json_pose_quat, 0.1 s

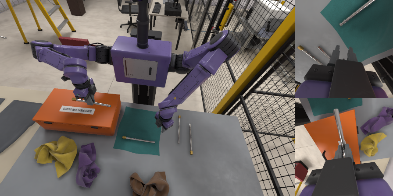R 384 -209 1101, 0 0 -100, 100 -1 0, 11. L 390 172 938, 1 0 -100, -71 -70 0, 28. Base. Camera 754 105 1657, -62 -5 -78, -13 99 4
{"right": {"position": [0.384, -0.209, 1.101], "rotation": [0.002, 0.712, 0.703, 0.002], "gripper": 0.011}, "left": {"position": [0.390, 0.172, 0.938], "rotation": [0.001, 0.923, -0.385, 0.004], "gripper": 0.028}, "base": [0.000, 0.000, 0.000]}

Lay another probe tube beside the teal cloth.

{"right": {"gripper": 0.000}, "left": {"position": [0.375, 0.201, 0.940], "rotation": [0.002, 0.954, -0.299, -0.003]}}
